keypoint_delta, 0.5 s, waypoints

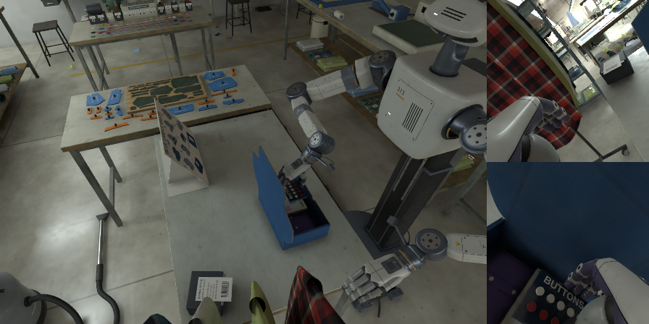R 163 885 727, 0 100 0, -95 0 -31, 64, tips 15 6 125, 21 85 125, 4 86 125, -13 86 122, -27 82 109. L 301 838 323, -35 93 -13, 87 38 33, 83, tips 15 2 125, 21 -96 125, 4 -95 125, -12 -96 122, -28 -97 106. Base. Camera 1799, -3 71 70, 100 4 0

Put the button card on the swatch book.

R499500503486500494515500503t501530496i500484498m499491499r500496500l500500500 L499499503496498497504502501t500499500i500500500m500500500r500500500l500500500 B500498500
